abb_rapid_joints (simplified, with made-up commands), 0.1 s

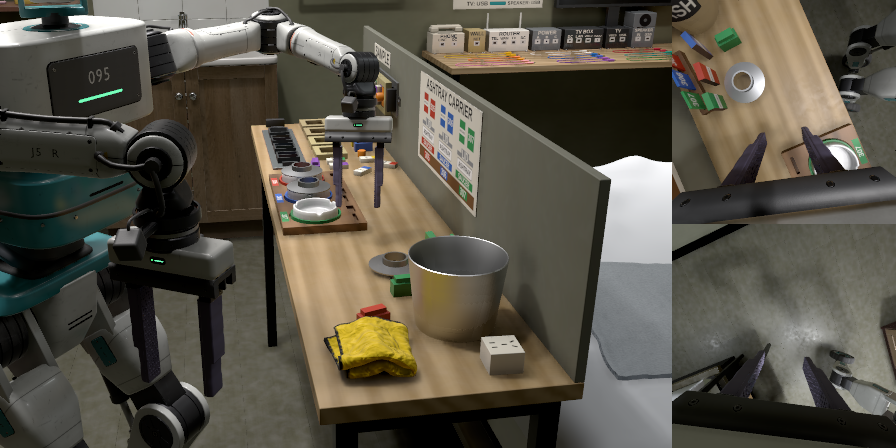R joints 104 47 -108 74 101 -85 -70, 549 -347 128, 0 0 -100, -100 -9 0, 70. L joints 107 75 -113 104 -82 75 -43, 432 377 86, 6 -14 -99, -94 -35 -1, 64. Torso joints 315. Base. Camera 1042 -943 606, -42 83 -36, 90 45 0
T_ROB_R: MoveAbsJ [103.8,47.2,-107.8,74.3,100.9,-85.3,-69.8], v10, fine, tool0;
T_ROB_R: g_MoveTo 70.0;
T_ROB_L: MoveAbsJ [106.8,75.4,-112.9,104.4,-81.8,75.5,-42.6], v10, fine, tool0;
T_ROB_L: g_MoveTo 64.4;
Set_torso [315.2];
Set_base [0.0,0.0,0.0];

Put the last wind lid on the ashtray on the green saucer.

T_ROB_R: MoveAbsJ [103.8,47.2,-107.7,74.2,101.0,-85.4,-69.9], v10, fine, tool0;
T_ROB_L: MoveAbsJ [106.7,63.4,-114.8,97.4,-80.3,74.4,-40.5], v500, fine, tool0;
